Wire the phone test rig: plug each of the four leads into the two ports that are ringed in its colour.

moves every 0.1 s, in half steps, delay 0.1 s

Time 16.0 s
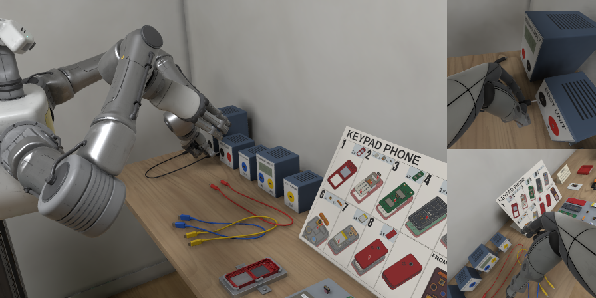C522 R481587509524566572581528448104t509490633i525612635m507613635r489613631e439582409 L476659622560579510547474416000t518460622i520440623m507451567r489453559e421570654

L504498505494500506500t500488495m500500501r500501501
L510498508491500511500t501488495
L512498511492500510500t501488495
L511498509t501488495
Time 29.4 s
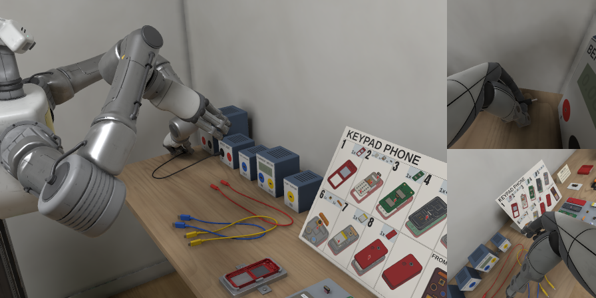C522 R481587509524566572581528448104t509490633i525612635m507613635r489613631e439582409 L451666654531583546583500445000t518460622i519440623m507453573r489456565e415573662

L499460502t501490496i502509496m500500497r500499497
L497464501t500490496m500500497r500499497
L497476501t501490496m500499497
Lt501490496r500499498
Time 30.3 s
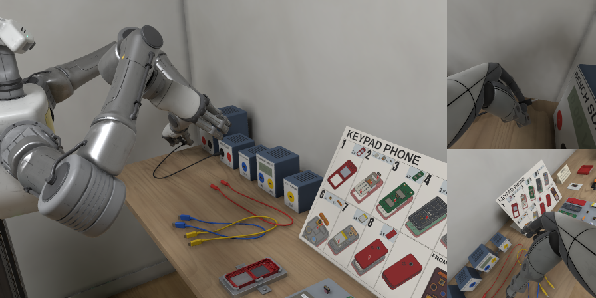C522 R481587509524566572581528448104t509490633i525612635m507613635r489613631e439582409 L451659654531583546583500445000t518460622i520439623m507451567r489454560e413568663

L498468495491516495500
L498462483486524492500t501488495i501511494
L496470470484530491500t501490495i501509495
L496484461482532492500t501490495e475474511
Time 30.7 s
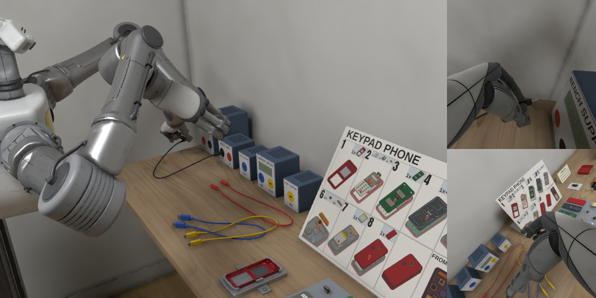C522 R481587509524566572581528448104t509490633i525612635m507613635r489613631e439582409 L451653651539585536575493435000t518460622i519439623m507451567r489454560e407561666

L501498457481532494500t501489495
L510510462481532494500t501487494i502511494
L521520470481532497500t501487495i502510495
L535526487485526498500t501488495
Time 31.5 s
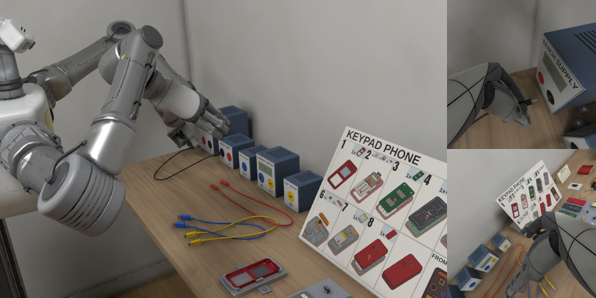C522 R481587509524566572581528448104t509490633i525612635m507613635r489613631e439582409 L462659641551586503549474417000t518460622i519440623m507451567r489454560e404564670

L503500504t501487494i502511494m500500499r500499499
L497498501501502498500t501489496i502509496
Lt501489496m500500501
Lt501489496m500500501r500500501
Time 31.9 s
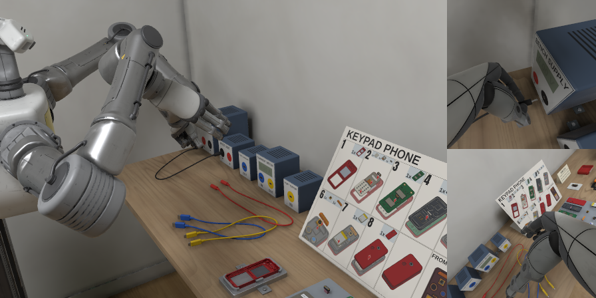C522 R481587509524566572581528448104t509490633i525612635m507613635r489613631e439582409 L464659642551586503548474416000t518460622i519440623m507451567r489453559e404564670

Lt501489495
L499498502
L504498505500498500500
L510500508
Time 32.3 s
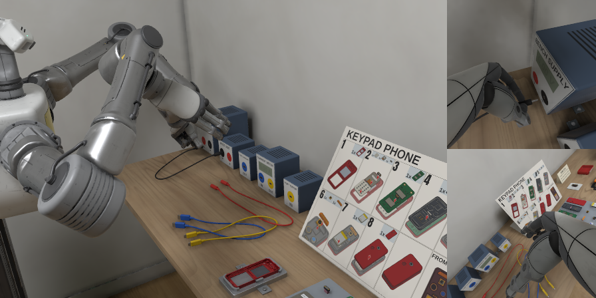C522 R481587509524566572581528448104t509490633i525612635m507613635r489613631e439582409 L464659642551586503548474416000t518460622i520439623m507451567r489453560e404564670

L511500509
L511500509
L510498508
L510498508
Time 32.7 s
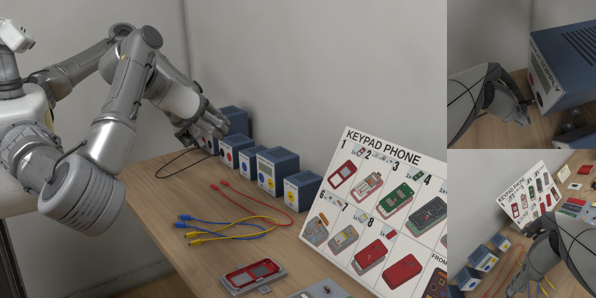C522 R481587509524566572581528448104t509490633i525612635m507613635r489613631e439582409 L467659644551586503549474417000t518460622i520439623m507451567r489453560e405565670

L506498506
hold
Lt501488495i501510495
Lt502485494i502513493
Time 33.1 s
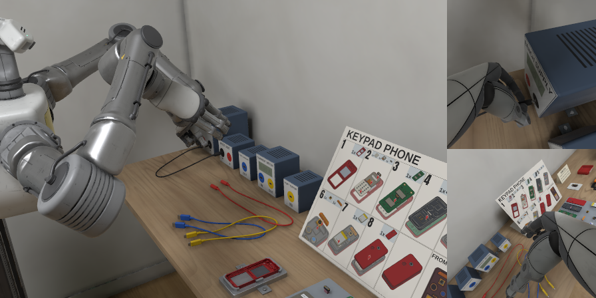C522 R481587509524566572581528448104t509490633i525612635m507613635r489613631e439582409 L468659644551586503549474417000t518460622i520439623m507451567r489453560e405565670

Lt502481491i503517490
L506500506t502482492i503516491
L512498511t502485493i502514492
L517498511t502481491i502517490
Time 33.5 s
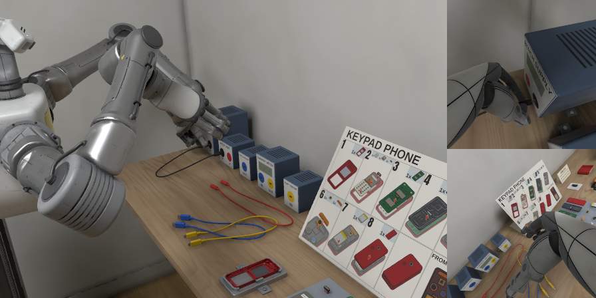C522 R481587509524566572581528448104t509490633i525612635m507613635r489613631e439582409 L469659645551586503549474417000t518460622i521439623m507451567r489453560e405565670

L517498511t503477488i504521487
L515500510t503474486i505523484
L510500510t504471483i506526481
L507498508t505468480i507529478
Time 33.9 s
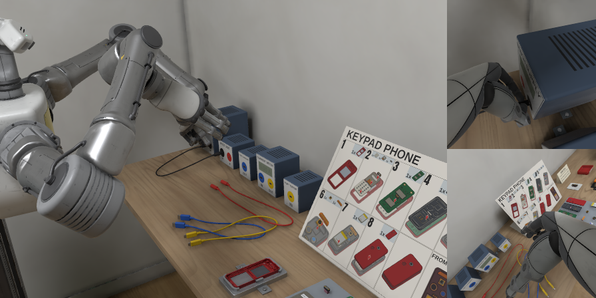C522 R481587509524566572581528448104t509490633i525612635m507613635r489613631e439582409 L471659646551586503549474417000t518460622i519439623m507451567r489453560e405566670

Lt505466479i507530477
Lt505466479
Lt505466479
Lt505466479
Ri499500500m500495500r500499500 Lt505466479
Ri496500500m499469495r499481501 Lt505466479
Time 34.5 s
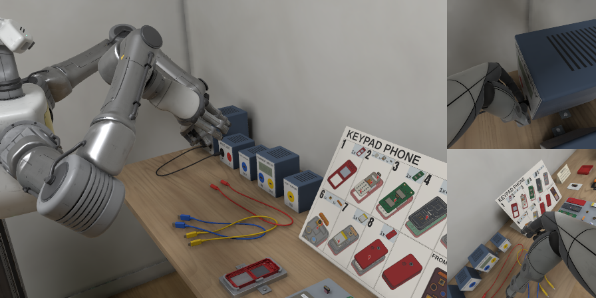C522 R481587509524566572581528448104t509490633i525612635m507611635r489613631e439582409 L471659646551586503549474417000t518460622i519439623m507451567r489453560e405566670

Ri494500500m499443473r499449488 Lt505466479
Ri493500499m500446455r500435456 Lt505466479
Ri497500500m500471455r501456447 Lt505466479
Ri497502499m501493476r502484461 Lt505466479
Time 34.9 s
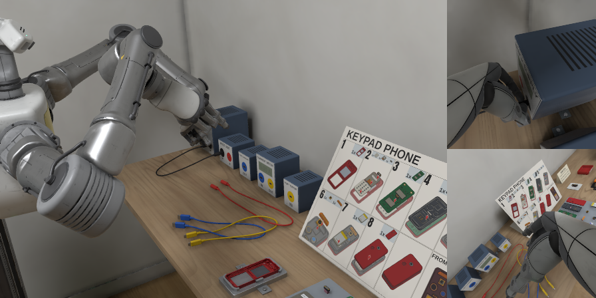C522 R481587509524566572581528448073t509490633i518609635m506548591r488544591e439582409 L471659646551586503549474417000t518460622i519439623m507451567r489453560e405566670

Rm501499490r501498484 Lt505466479
Rm500499496r501499493 Lt505466479
Rt501503501i500499501m500499497r500501495 Lt505466479
Rt501507501i500495501 L500498504t505466479
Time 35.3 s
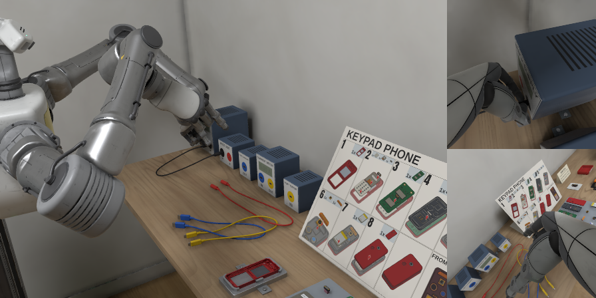C522 R481587509524566572581528448072t509490633i516610635m506547581r489542573e439582409 L471659646551586503549474417000t518460622i519439623m507451567r489453560e405566670

Rt501510501i500492501 L497498501t505466478
Rt502510500i500491500 L496498500t505466478
Rt502509500i500490500 Lt504472484i506525483
Rt502509498i500490497 L495498502499500502500t501489495i502511495
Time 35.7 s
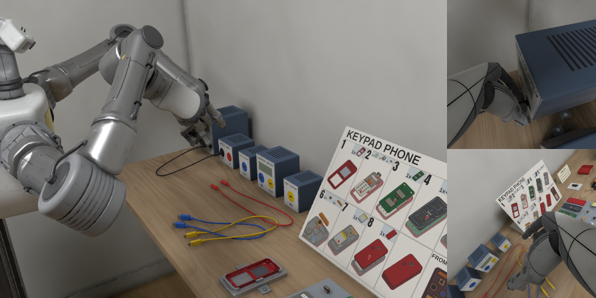C522 R482587509524566572581528448053t511503634i516598636m506547580r489543572e439582409 L471659646551586503549474417000t518460622i519439623m507451567r489453560e405565670

Rt502509494i500490493 Lt500501500i500499500
Rt502510491i500490490
Rt502509490i500491491 Lt500501500
Rt502509494i500491495 Lt500501500i500499500
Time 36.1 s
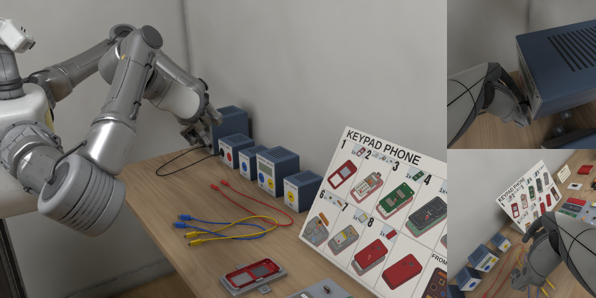C522 R481587509524566572581528448033t514517625i516584625m506547580r489543572e439582409 L471659646551586503549474417000t518461622i519438623m507451567r489453560e405565670

Rt502509497i501491498 Lt500503500i500497500
Rt501507499i501490500 Lt499507500i499493500m500501503r500501503
Rt501505500i501495500 Lm500501506r500501505
Rt501503500i501495500 Lm500500506r500501506
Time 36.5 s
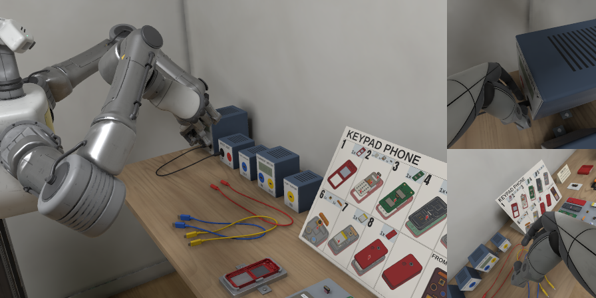C522 R481587509524566572581528448018t516525622i518573624m506547580r489543572e439582409 L471659646551586503549474417008t517467622i518432623m507452571r489454563e405565670

Rt501504500 Lt500501500m500500507r500501506
Rt501504500i500497500 L491484500m500500506r500502505
Rt501505500 L482468499m500501504r500502504e488478500
Rt500505499i500494498m500500499r500500499 L475454495m500500502e480466503
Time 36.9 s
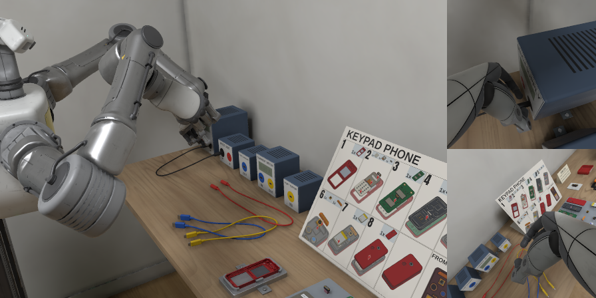C522 R482587509524566572581528448012t516530622i518570624m507547580r489543572e439582409 L470656646551586503549474417010t517468622i518431623m507453578r489456570e403563670

Rt500501500i500499500m501500500r500500499 L472446489m500500502
Rt500500501m500500501r500501500 L460436478499502502500
Rt500500501m500500501r500500501 L445428467500506504500
L433426456501512510500
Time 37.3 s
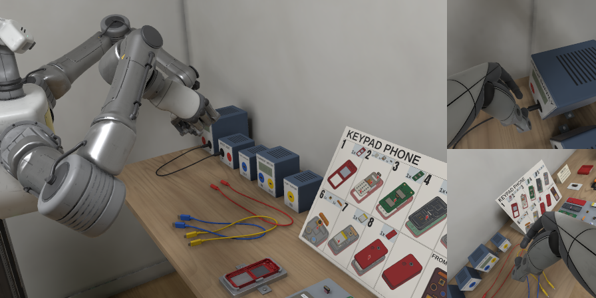C522 R481587509524566572581528448010t517532623i518569624m507547580r489544571e439582409 L462644642550587502547474416010t517468622i518431623m507453580r489457571e397555671

L428428449501516514500
L427434446501518514500
L426440443501518514500e480454487
L426442443500518516500e483454481
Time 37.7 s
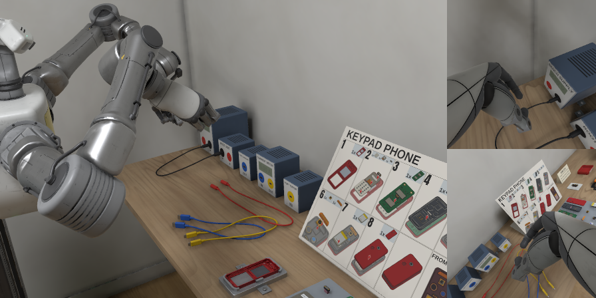C522 R481587509524566572581528448009t517533623i518569624m507547580r489543572e439582409 L447630630542591497539479410010t517468622i518431623m507453580r489457571e391545669

L425444442502518517500
L424446440502520517500
L425446438502520517500
L424446440502520517500
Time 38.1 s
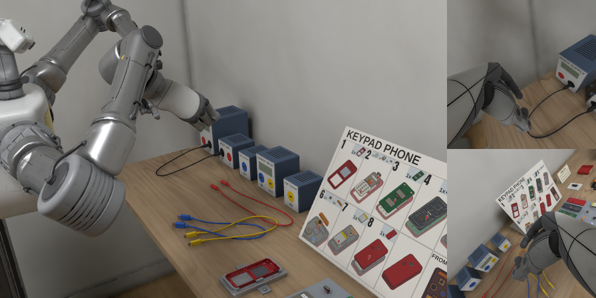C522 R481587509524566572581528448009t517533623i518569624m507547580r489543572e439582409 L431619617531595494528485405010t517468622i518431623m507453580r489457571e389536665

L424448440505520516500e498454462
L424448440505522516500e496452457
L425446438505522516500e497452455
L424444440505520516500e496454454
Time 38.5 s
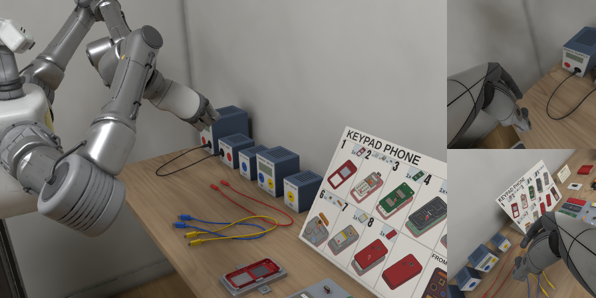C522 R481587509524566572581528448009t517533623i518569624m507547580r489543572e439582409 L415608605520598494515490402010t517468622i518431623m507453580r489457571e388526656

L426442440505520516500e495454451
L436450451505518516500e494462458
L449460460504516514500
L469476478502510508500
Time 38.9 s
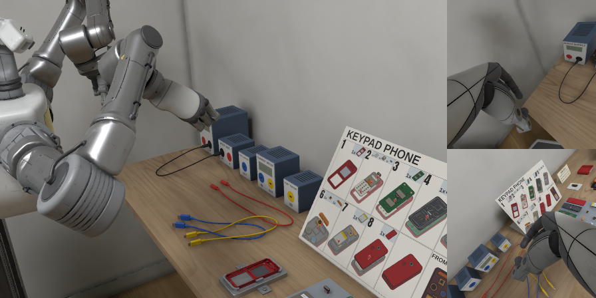C522 R481587509524566572581528448009t517533623i518569624m507547580r489543572e439582409 L402597594509599496503495400010t517468622i518431623m507453580r489457571e386517647

hold
hold
L497500501499500502500
hold
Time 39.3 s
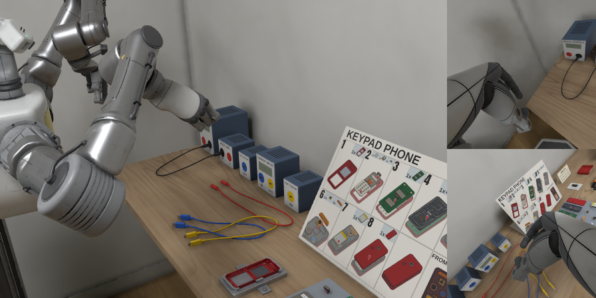C522 R481587509524566572581528448009t517533623i518569624m507547580r489543572e439582409 L400596593508600496501496400010t517468622i518431623m507453580r489457571e386516646

hold
R496498500 L498498499
R493496501
hold
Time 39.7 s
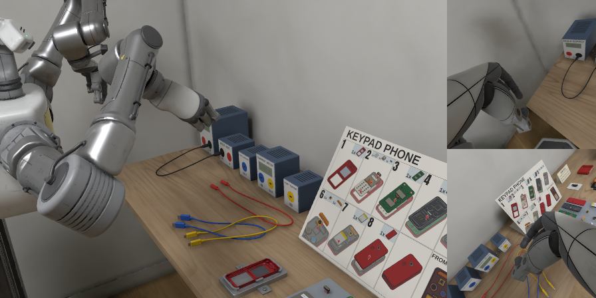C522 R481587509524566572581528448009t517533623i518569624m507547580r489543572e439582409 L401596593507600496501496400010t517468622i518431623m507453580r489457571e386516646

hold
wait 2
B500501501
B499503503
B499505506
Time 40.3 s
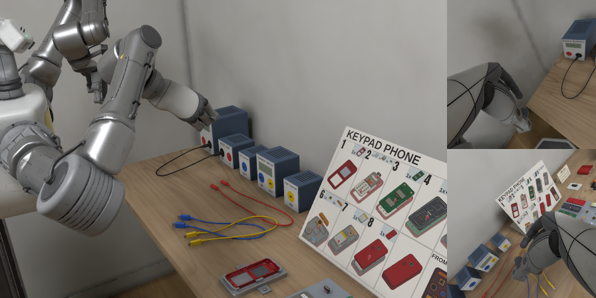C522 R481586509524566572581528448009t517533623i518569624m507547580r489543572e439582410 L400596593507600496501496400010t517468622i518431623m507453580r489457571e386516646

B498506507
B498507509
B497508510
B497509511
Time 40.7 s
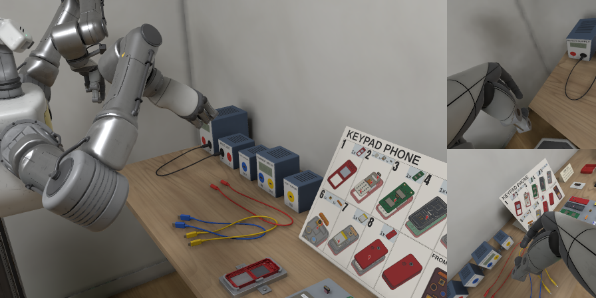C522 R480586515522566572582528450009t517533623i518569624m507547580r489543572e440582415 L397596596508600496504496400010t517468622i518431623m507453580r489457571e381516650

B497510512
B497510513
B497510513
B497510512
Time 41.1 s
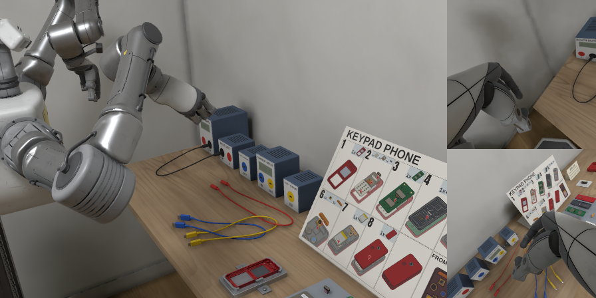C522 R478586523519566573584528453009t517533623i518569624m507547580r489543572e442582422 L392596601508600496507496400010t517468622i518431623m507453580r489457571e374516654

B498510511
B498509511
B498508510
B497507509
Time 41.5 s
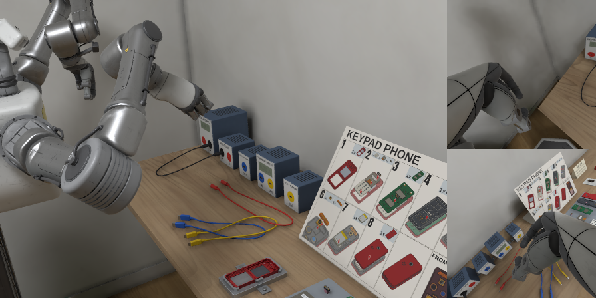C522 R476586531517566573585528456009t517533623i518569624m507547580r489543572e443582428 L388596606508600496511496401010t517468622i518431623m507453580r489457571e368516658

B498505507
B499504505
B500503503
hold
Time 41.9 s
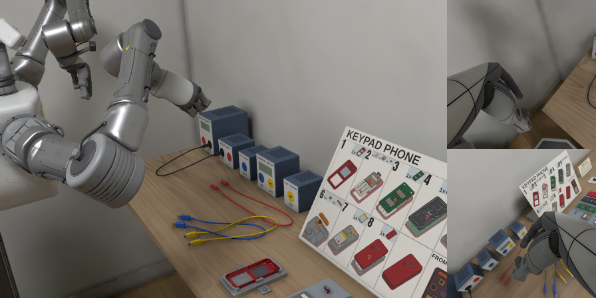C522 R474586535516566574586528457009t517533623i518569624m507547580r489543572e444582431 L385596609508600497512496401010t517468622i518431623m507453580r489457571e365516660

hold
hold
hold
hold
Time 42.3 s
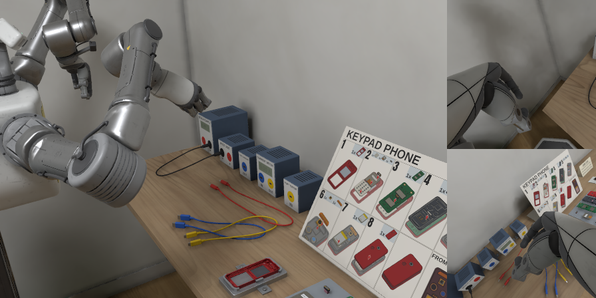C522 R474586535515566574586528457009t517533623i518569624m507547580r489543572e444582431 L385596609508600497513496401010t517468622i518431623m507453580r489457571e365516660

hold
hold
hold
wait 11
B502504500
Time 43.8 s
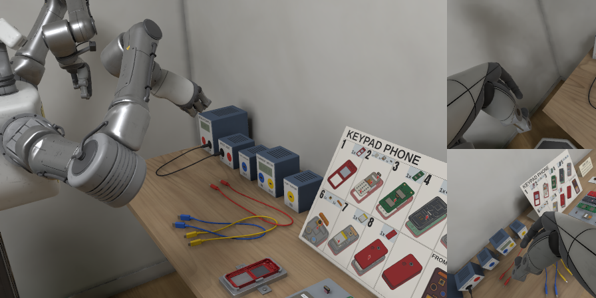C522 R474586535516566574586528457009t517533623i518569624m507547580r489543572e444582431 L385596609508600497513496401010t517468622i518431623m507453580r489457571e365516660

B508514500
B514524500
B515526500
B510518500
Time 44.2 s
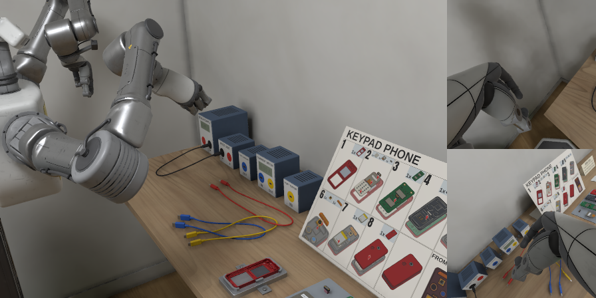C522 R475586544515566574586528457009t517533623i518569624m507547580r489543572e444581440 L385596619508600497513496401010t517468622i518431623m507453580r489457571e365517670

hold
hold
hold
hold
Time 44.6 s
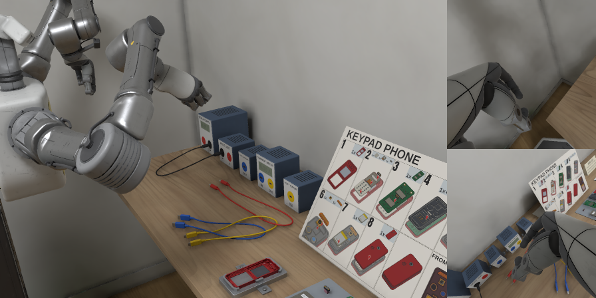C522 R474586545516565574586528457009t517533623i518569624m507547580r489543572e444582442 L385596619508600497512496401010t517468622i518431623m507453580r489457571e365516671

hold
hold
hold
hold
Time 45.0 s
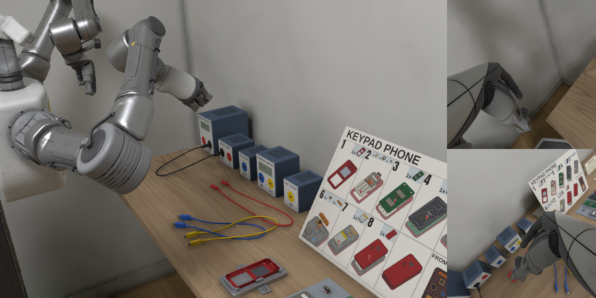C522 R475586547516566574586527457009t517533623i518569624m507547580r489543572e444582442 L385596621508600496513495401010t517468622i518431623m507453580r489457571e365516671

hold
hold
hold
R497500505500498500500
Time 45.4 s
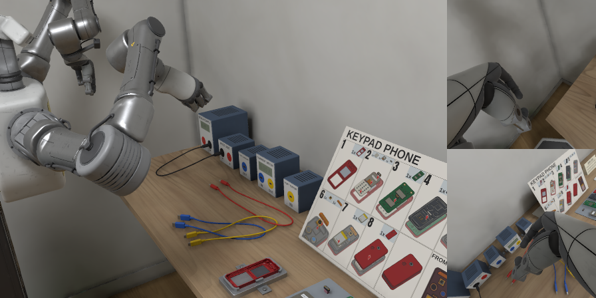C522 R475586546516566574586528457009t517533623i518569624m507547580r489543572e444582442 L385596620508600497512496401010t517468622i518431623m507453580r489457571e365516671

R498502508497496501500
R497508514497492501500e506498506
R497514521497486501500e505498507
R498520529495480502500e510502508
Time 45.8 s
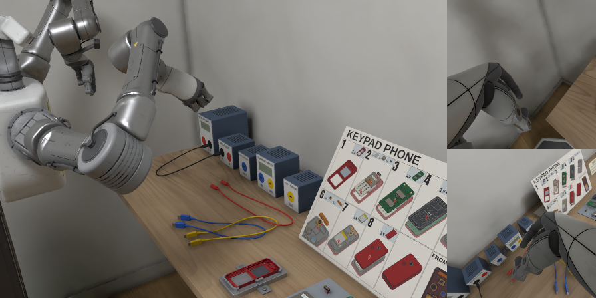C522 R474589549511567573588528462009t517533623i518569624m507547580r489543572e445581443 L385596620508600497513496401010t517468622i518431623m507453580r489457571e365516671

R498522536494476503500e514498512
R497528542494474503500e517498514
R497532546495470502500e517500514
R496536548495466502500e518500517
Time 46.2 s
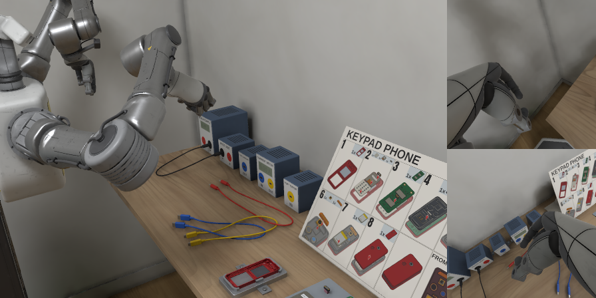C522 R474595557496571570593528478009t517533623i518569624m507547580r489543572e448581446 L385596620508600497513496401010t517468622i518431623m507453580r489457571e365516671

R495540550495464502500e518496517
R495544550496462500500e518492521
R495546550495462497500e519490520
R496550548497462498500e519486524
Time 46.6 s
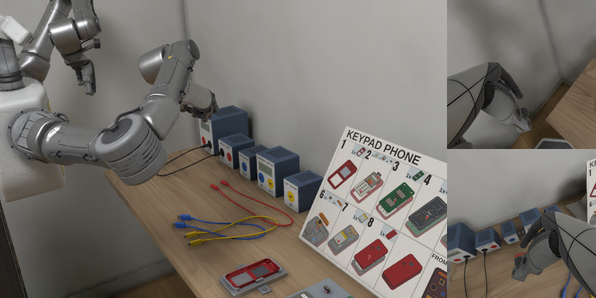C522 R473605567477574563596528502009t517533623i518569624m507547580r489543572e452579450 L385596620508600497513496401010t517468622i518431623m507453580r489457571e365516671

R497552546497464496500e519484524
R498554540498464495500e517484523
R499554534499466493500e516484525
R502556529499468490500e515482522
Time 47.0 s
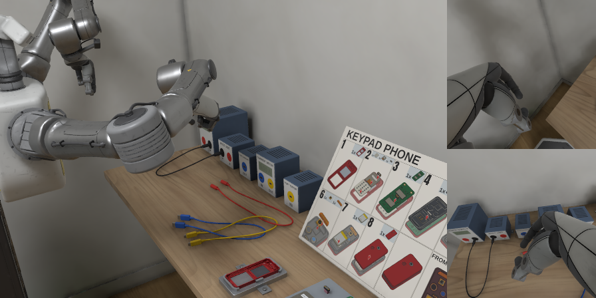C522 R472616575464576554593525526009t517533623i518569624m507547580r489543572e456576455 L385596620508600497513496401010t517468622i518431623m507453580r489457571e365516671

R505556523499470490500e515482522
R509556516500474488500e512478523
R511556509499476486500e510480519
R515552502499480486500e508478518
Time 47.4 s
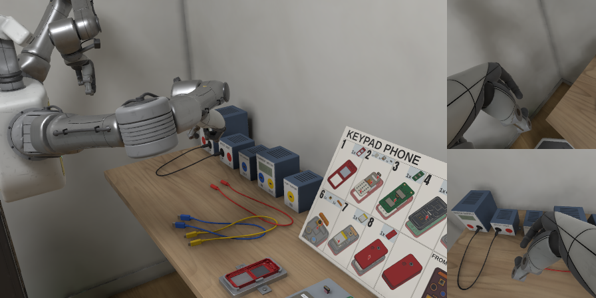C522 R474629578460580546588518545009t517533623i518569624m507547580r489543572e458572459 L385596620508600497513496401010t517468622i518431623m507453580r489457571e365516671

R516550495497482485500e507480516
R519546490498484483500e506478515
R519542486498488483500e504482514
R520536484497490485500e502480513
